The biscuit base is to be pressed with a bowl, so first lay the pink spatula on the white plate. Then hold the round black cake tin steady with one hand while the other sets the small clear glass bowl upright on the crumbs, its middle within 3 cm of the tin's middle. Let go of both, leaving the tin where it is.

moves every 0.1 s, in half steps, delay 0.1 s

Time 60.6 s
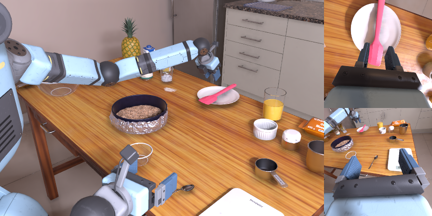C527 R495613395556512582583499444094e405678326 L553641599536586535570500429040e442622564

L428486428500504500500e426522534
L427492427500504500500e427516532
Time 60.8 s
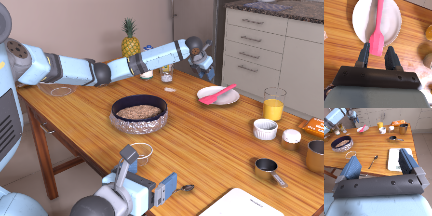C527 R495613395556512582583499444094e405678326 L545638591537586535569499428040e434625568

L425494427500504498500e432512529
L425496427
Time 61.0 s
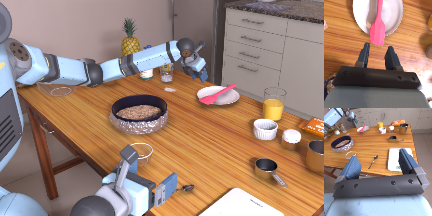C527 R495613395556512582583499444094e405678326 L537637583538585535568500427040e425627572

L427496427500502500500
L427496427502504499500
